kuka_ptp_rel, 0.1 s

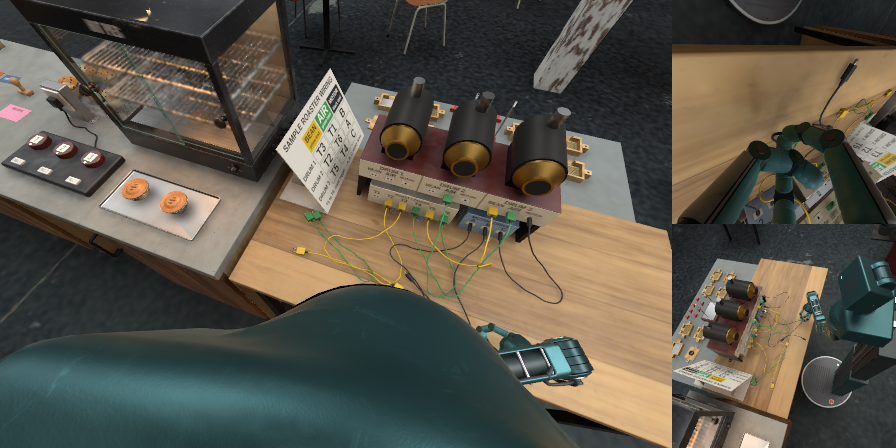R joints 63 22 68 -2 -89 -123, 316 -298 43, 30 54 -79, 38 69 62, 12, tips 0 30 106, 6 3 148, -6 3 148. Torso joints 833. Base. Head 19 60. Camera 93 21 851, 47 16 -87, 33 -94 0

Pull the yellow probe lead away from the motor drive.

PTP_REL {A1 0.13, A2 0.57, A3 -0.84, A4 0.05, A5 0.28, A6 -0.29}
GRIP(10.0)
